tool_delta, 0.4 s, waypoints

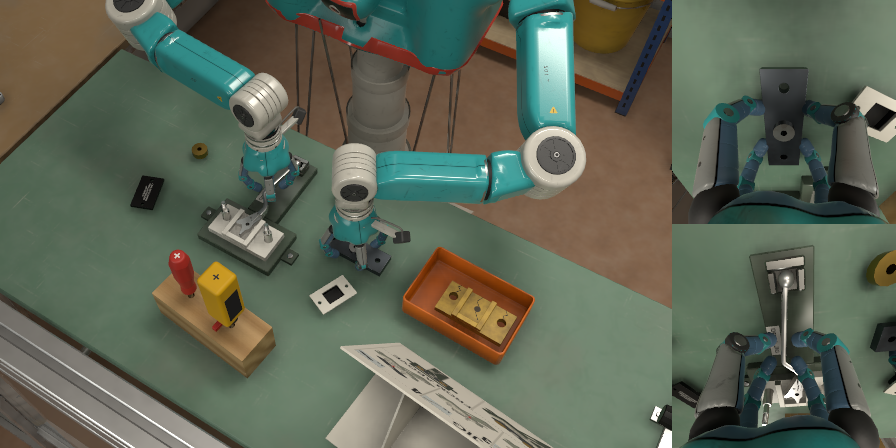R -132 1083 781, 0 100 0, 11 0 -99, 27, tips 0 -20 123, 20 0 123, 0 21 123, -21 0 124. L 15 1116 668, 1 100 0, 23 -1 -97, 54, tips 0 34 123, 34 0 123, 0 -34 123, -33 0 123. Base. Camera 1130, -1 84 54, 100 2 0

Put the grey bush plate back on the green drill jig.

R500499446500500500506t500496500i504500500m500504500r496500499 L500501469500500500485t500485495i477500492m500523492r523500491
